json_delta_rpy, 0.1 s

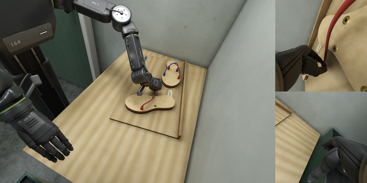R 523 -225 246, 0 0 -100, 100 0 0, 81, tips 13 -10 103, 18 89 104, 3 90 105, -11 90 102, -24 88 86. L 601 301 40, -26 43 -87, -89 -46 3, 1, tips 13 -30 104, 13 -51 105, 6 -36 59, -8 -34 53, -18 -33 47. Base. Camera 774 -258 638, -30 60 -74, 85 52 7

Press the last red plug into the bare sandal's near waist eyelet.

{"left": {"position": {"x": 2.4, "y": -2.4, "z": 7.1}, "rotation": {"roll": -5.5, "pitch": -0.3, "yaw": -1.0}, "grip": 0.00, "ring": {"ring_x": 0.0, "ring_y": 0.1, "ring_z": -1.4}}}
